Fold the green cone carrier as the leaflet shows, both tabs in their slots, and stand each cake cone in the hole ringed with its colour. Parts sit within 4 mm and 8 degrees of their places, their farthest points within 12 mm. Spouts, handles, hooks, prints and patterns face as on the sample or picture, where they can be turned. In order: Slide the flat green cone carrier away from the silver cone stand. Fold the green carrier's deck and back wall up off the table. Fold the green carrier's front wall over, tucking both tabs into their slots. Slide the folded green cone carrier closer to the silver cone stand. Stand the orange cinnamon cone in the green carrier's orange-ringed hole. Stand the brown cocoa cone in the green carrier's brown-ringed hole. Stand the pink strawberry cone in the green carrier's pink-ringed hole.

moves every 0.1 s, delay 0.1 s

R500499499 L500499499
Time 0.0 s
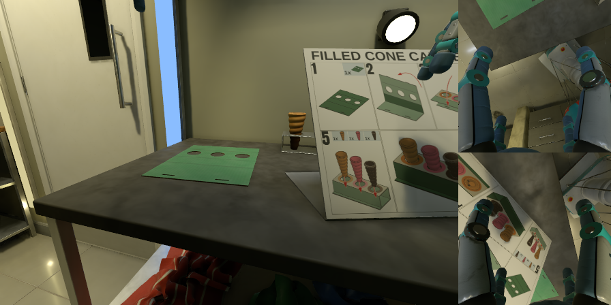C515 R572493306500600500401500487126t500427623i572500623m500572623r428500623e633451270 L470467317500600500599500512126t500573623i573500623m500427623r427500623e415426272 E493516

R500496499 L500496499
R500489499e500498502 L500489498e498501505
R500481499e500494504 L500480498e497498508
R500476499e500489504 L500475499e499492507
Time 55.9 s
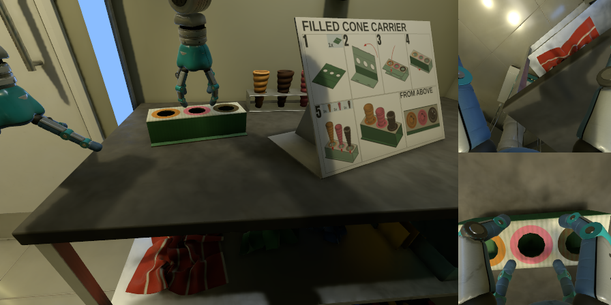C532 R480538380497598517583512445083t500451623i548500623m500548623r452500623e538464330 L418549321500600500483500598126t500605599i604500600m500396600r397500601e403475252 E470532

hold
hold
hold
R500495500e499497499 L500496499e500499499
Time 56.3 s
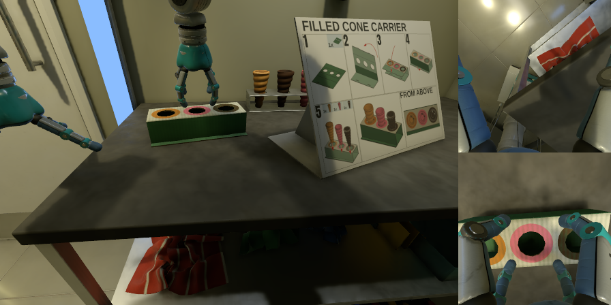C532 R480538380497598517583512445083t500451623i548500623m500548623r452500623e538464330 L418549321500600500483500598126t500605599i604500600m500396600r397500601e403475252 E470532

R501489499e500493499 L500490499e500494499
R501482499e501489500 L500482499e500488499
R501477499e502486500 L501476499e500483498
R501476500e501484499 L501475500e501481498
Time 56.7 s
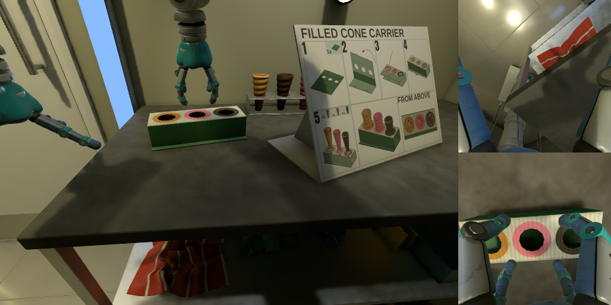C532 R480536380497598517583513445083t500451623i548500623m500548623r452500623e539464330 L418547321500600500483500598126t500605599i604500600m500396600r396500601e403475252 E470532

R501481499e500486499 L500481499e502484500
R500482499e500487499 L500483499e502483499
R500480499e500485499 L501481499e502483500
R500478499e500484499 L501478499e501482499
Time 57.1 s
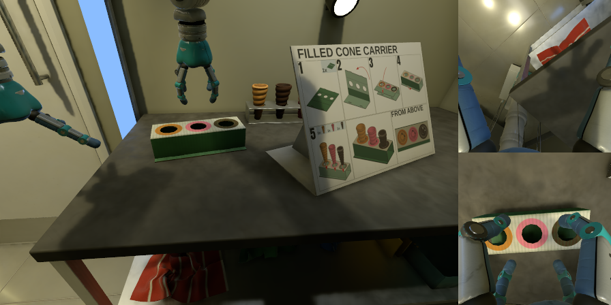C532 R480536380497598517583513445083t500451623i548500623m500548623r452500623e539466329 L418547321500600500483500598126t500605599i604500600m500396600r396500601e404476252 E470532

R501479499e500484499 L501479499e501482499
R501481499e500485499 L500481499e501483499
R500481499e500485499 L500481499e501483499
R500479499e500484499 L501479499e501481499
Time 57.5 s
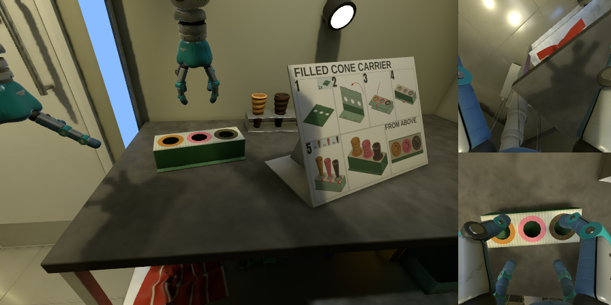C532 R480536380497598517583513445083t500451623i548500623m500548623r452500623e539467329 L418548321500600500483500598126t500605599i604500600m500396600r396500601e404476251 E470532

R501482498e500485499 L501481499e502482500
R501488499e499490499 L500488499e502488500
L500495500
R500499499
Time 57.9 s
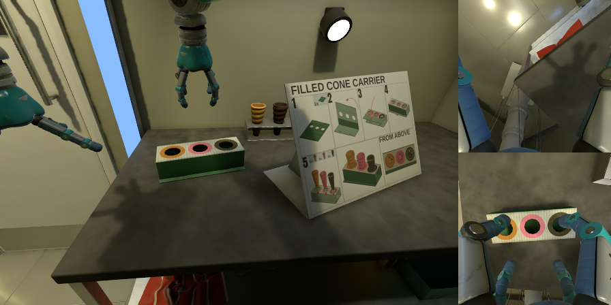C531 R480538380497598517583513445083t500451623i548500623m500548623r452500623e539470329 L418550321500600500483500598126t500605599i604500600m500396600r396500601e405478252 E470532

hold
hold
hold
hold
